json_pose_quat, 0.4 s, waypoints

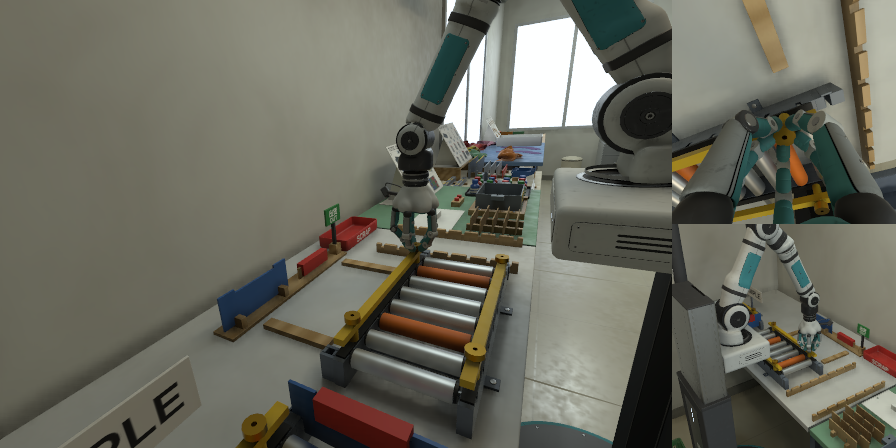R 436 0 103, 0 0 -100, -97 -24 0, 21, tips 0 -17 146, 17 -7 146, 11 15 147, -12 15 146, -17 -5 146. Base. Camera 191 740 421, 51 -80 -31, -85 -51 -8
{"arm": {"position": [0.436, 0.000, 0.103], "rotation": [0.000, -0.787, 0.617, 0.000], "gripper": 0.021, "thumb": [0.000, -0.017, 0.146], "index": [0.017, -0.007, 0.146], "middle": [0.011, 0.015, 0.147], "ring": [-0.012, 0.015, 0.146], "little": [-0.017, -0.005, 0.146]}, "base": [0.000, 0.000, 0.000]}

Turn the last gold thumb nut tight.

{"arm": {"position": [0.435, 0.000, 0.105], "rotation": [-0.001, -0.789, 0.614, 0.000], "gripper": 0.023, "thumb": [0.000, -0.019, 0.146], "index": [0.018, -0.007, 0.147], "middle": [0.011, 0.016, 0.147], "ring": [-0.012, 0.016, 0.146], "little": [-0.019, -0.005, 0.146]}}
